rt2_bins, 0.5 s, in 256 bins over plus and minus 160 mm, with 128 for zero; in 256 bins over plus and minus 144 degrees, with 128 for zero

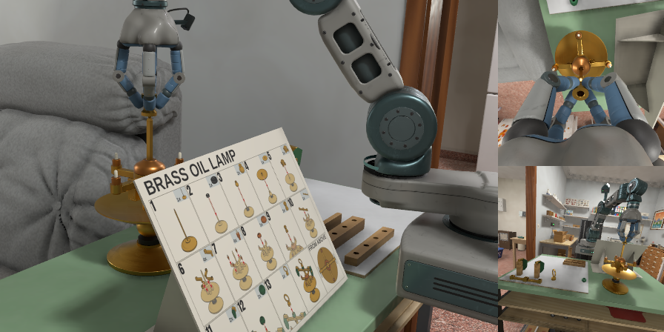R 621 226 307, 1 0 -100, -65 76 -1, 14, tips 0 -17 157, 15 0 157, 0 16 157, -18 0 157. Base. Camera -136 1074 498, 52 -81 -26, -84 -55 4

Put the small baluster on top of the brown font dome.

0 128 127 118 128 128 128 255 128 128 128 128 128 128 128 128 128 128 128 128 128 128 128
